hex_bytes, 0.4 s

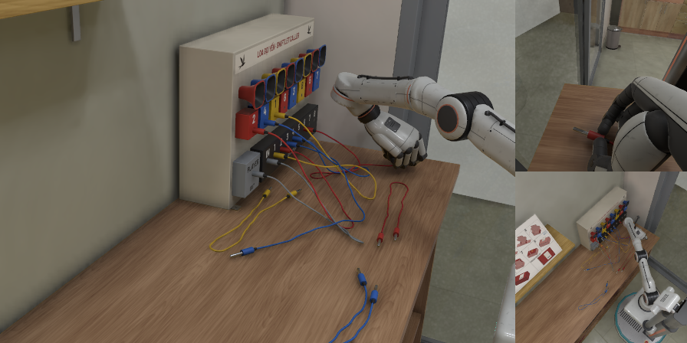R 452 673 1773, 25 88 40, 81 3 -58, 0, tips 24 51 154, 26 79 156, 9 63 90, -14 59 80, -31 59 73. Base. Camera 684, 2 37 93, 100 -4 0

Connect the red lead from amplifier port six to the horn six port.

7EE72B5799D17BD548FF08008008008007F07F78008008008008008007FA80C7F8800800800
